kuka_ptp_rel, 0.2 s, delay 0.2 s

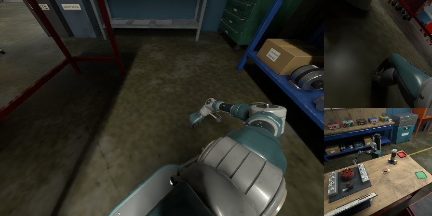R joints -13 72 -21 65 -51 62 62, 296 -496 24, 0 0 -100, 31 95 0, 0, tips 15 37 124, 16 59 126, 7 44 69, -10 40 61, -21 39 55. Torso joints 33. Base. Head -38 50. Camera 111 -51 750, 51 -39 -77, -62 -79 0

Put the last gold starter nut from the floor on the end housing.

PTP_REL {A1 -1.76, A2 1.47, A3 0.75, A4 1.31, A5 1.50, A6 -0.58, A7 0.00}
SET_middle({middle_x 0.0, middle_y 0.1, middle_z -1.7})
SET_ring({ring_x 0.1, ring_y 0.9, ring_z -1.5})
SET_little({little_x 0.0, little_y 1.0, little_z -0.9})
